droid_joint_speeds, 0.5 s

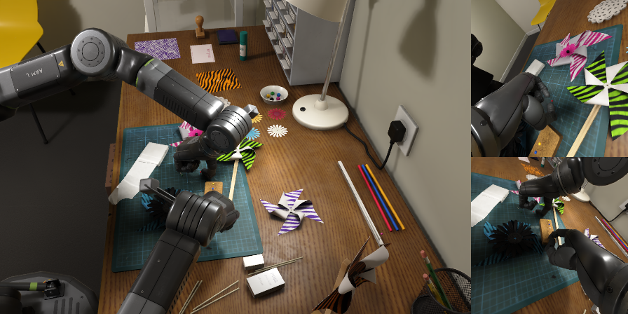R joints 100 45 -70 101 -86 65 -171, 567 -96 771, -19 18 -96, 67 74 1, 0, tips 33 78 94, 29 109 121, 5 40 64, -10 37 59, -22 38 55. L joints 133 -6 -135 54 134 -107 173, 585 80 756, 0 0 -100, 66 -75 0, 6, tips 18 -32 107, 18 -62 108, 6 -44 74, -10 -40 66, -21 -39 60. Torso joints 78. Camera 520 -628 1454, 16 72 -68, 98 -22 0

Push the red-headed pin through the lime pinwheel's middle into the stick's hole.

[0.00, 0.00, 0.00, 0.00, 0.00, 0.00, 0.00, 1.00, 0.000, 0.000, 0.000, 0.000, 0.000, 0.000, 0.000, 0.000, 0.000, 0.000, 0.000, 0.000, 0.000, 0.000, 0.000, -0.04, 0.04, 0.09, 0.06, -0.13, 0.01, 0.00, 0.94, 0.000, 0.000, 0.000, 0.000, 0.000, 0.000, 0.000, 0.000, 0.000, 0.000, 0.000, 0.000, 0.000, 0.000, 0.000, -0.001]
